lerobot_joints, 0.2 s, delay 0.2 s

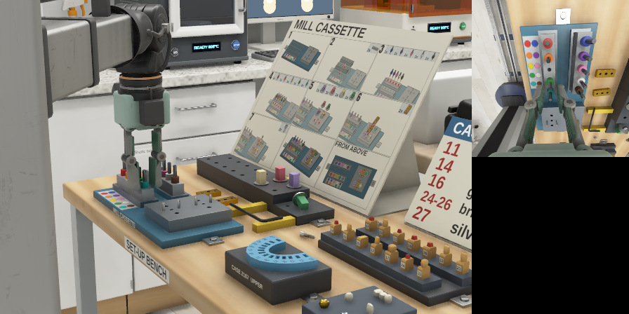R joints 45 91 115 113 0 -91 -44, 541 -483 54, 0 0 -100, -1 -100 0, 23. Torso joints 625. Camera -529 -24 390, 84 -49 -25, -50 -86 -1
{"j1.pos": 44.5, "j2.pos": 91.3, "j3.pos": 115.5, "j4.pos": 113.4, "j5.pos": 0.0, "j6.pos": -91.2, "j7.pos": -44.1, "grip.pos": 24, "t1.pos": 625.5}

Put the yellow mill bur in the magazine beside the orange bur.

{"j1.pos": 44.6, "j2.pos": 93.8, "j3.pos": 116.6, "j4.pos": 114.6, "j5.pos": 0.0, "j6.pos": -93.6, "j7.pos": -45.7, "grip.pos": 24, "t1.pos": 625.5}
